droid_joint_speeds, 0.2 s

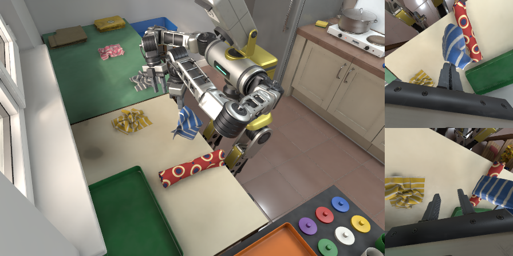R joints 80 58 -62 127 104 -91 36, 337 -152 224, 0 32 -95, -56 79 27, 39. L joints 108 27 -80 111 113 -101 46, 334 62 291, -2 1 -100, 67 74 0, 3. Torso joints 376. Base. Camera 645 728 919, -33 -61 -72, -88 47 0

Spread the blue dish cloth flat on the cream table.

[-0.24, 0.16, 0.10, -0.10, -0.04, 0.34, -0.88, 0.60, 0.02, -0.01, 0.02, -0.16, -0.07, -0.02, -0.58, 0.95, -0.007, 0.000, 0.000, 0.00]
